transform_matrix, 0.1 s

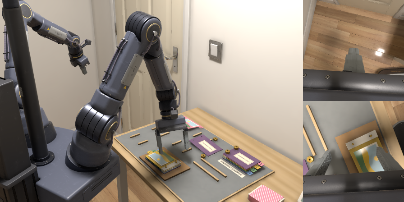R 315 -352 85, -25 -30 -92, -74 67 -1, 95. L 569 338 193, 41 12 -90, -20 -96 -21, 0. Base. Camera -619 -853 805, 76 49 -44, 53 -85 -2
right matrix: -0.617 -0.744 -0.254 0.315 -0.683 0.668 -0.296 -0.352 0.390 -0.010 -0.921 0.085; gripper: 0.095
left matrix: 0.888 -0.201 0.414 0.569 -0.270 -0.956 0.116 0.338 0.372 -0.214 -0.903 0.193; gripper: 0.000
base: 0.000 0.000 0.000

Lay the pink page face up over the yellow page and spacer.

right matrix: -0.805 -0.481 -0.347 0.351 -0.433 0.876 -0.212 -0.339 0.406 -0.021 -0.914 0.086
left matrix: 0.888 -0.201 0.414 0.569 -0.270 -0.956 0.115 0.338 0.373 -0.214 -0.903 0.193
